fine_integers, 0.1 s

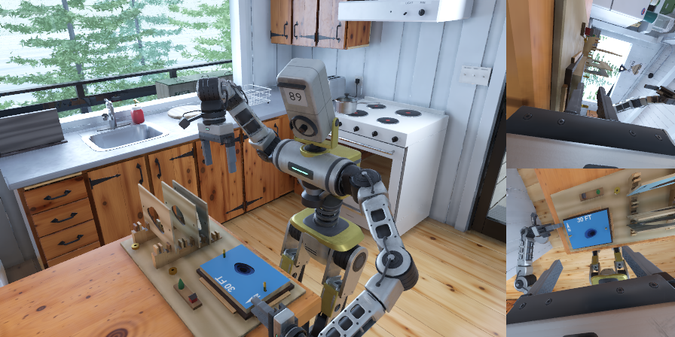R 426 -12 392, 3 14 -99, 0 -99 -14, 110. L 483 204 62, 0 -100 1, 1 1 100, 25. Base. Camera 927 770 802, -56 -71 -42, -77 63 -3
42639,-1238,39219,-30046,-4,-425,11000,48331,20388,6153,15656,76,-46,2485,0,0,0

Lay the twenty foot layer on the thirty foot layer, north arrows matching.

42620,-1227,39230,-30047,-5,-426,11000,48358,20291,7449,15625,-358,385,3185,13,-2,-2
